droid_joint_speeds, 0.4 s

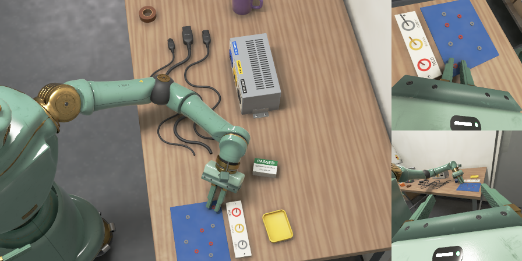R joints 29 28 6 142 -108 82 -47, 415 -109 1019, 27 96 -7, 96 -26 5, 110. L joints 57 60 -32 79 -104 98 -99, 576 370 819, 19 -65 -73, -96 -28 0, 16. Torso joints 184. Camera 1078 -168 2593, -35 34 -87, 74 67 -3

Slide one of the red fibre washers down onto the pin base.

[0.00, 0.00, 0.00, 0.00, 0.00, 0.00, 0.00, 0.00, 0.02, 0.00, 0.00, 0.00, -0.01, 0.02, 0.01, 0.85, 0.000]
